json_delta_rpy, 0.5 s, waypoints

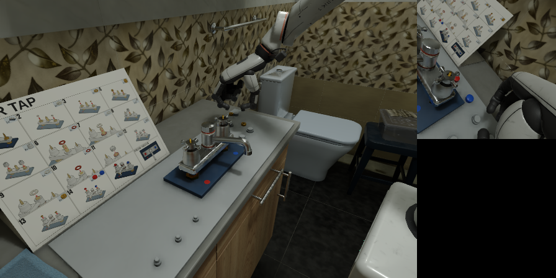R 662 -97 105, 0 2 -100, 83 56 1, 19, tips 24 38 155, 24 95 156, 9 62 105, -14 57 94, -30 56 84. Base. Camera 192 515 453, 60 -61 -52, -72 -69 -2

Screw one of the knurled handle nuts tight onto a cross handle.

{"arm": {"position": {"x": 21.5, "y": -79.2, "z": -78.3}, "rotation": {"roll": -0.4, "pitch": -0.6, "yaw": -20.0}, "thumb": {"thumb_x": -0.1, "thumb_y": 0.0, "thumb_z": 0.0}, "index": {"index_x": -0.3, "index_y": -0.1, "index_z": -0.1}, "middle": {"middle_x": 0.0, "middle_y": 0.1, "middle_z": 0.2}, "ring": {"ring_x": 0.0, "ring_y": 0.1, "ring_z": 0.2}, "little": {"little_x": -0.4, "little_y": 0.6, "little_z": -0.8}}, "base": {"forward": 0.0, "left": -0.1, "turn_left": 0.0}}
